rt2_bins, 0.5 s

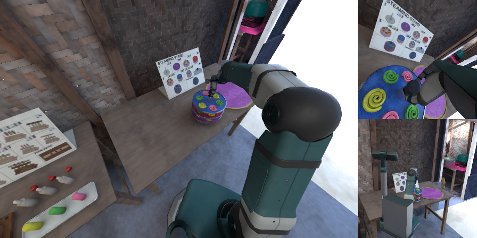R 629 255 222, 0 0 -100, 92 39 0, 25, tips 17 19 125, 15 72 126, 6 45 70. Base. Head 24 53. Camera 8 203 709, 55 25 -80, 41 -91 0

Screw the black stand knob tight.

0 128 128 128 128 128 128 214 110 135 127 145 121 127 128 128 128 128 128 128 128 128
